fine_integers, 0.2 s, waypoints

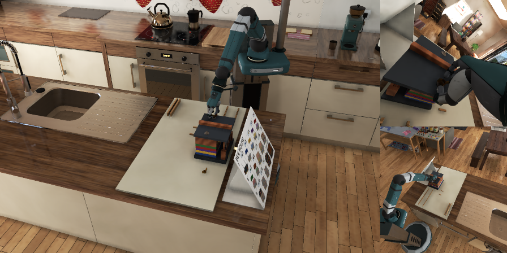R 618 -339 173, 9 -2 -100, 81 -58 8, 16, tips 17 24 107, 17 68 107, 7 43 68. Base. Camera 2126 -507 1227, -81 2 -59, 4 100 -2
61796,-33915,17298,27398,14123,1152,1594,1739,2428,10663,1720,6757,10740,679,4287,6838,0,0,0

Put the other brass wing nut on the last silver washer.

61863,-33916,17590,27397,14120,1153,1467,1745,2601,10687,1708,6840,10725,579,4353,7320,-5,0,-2
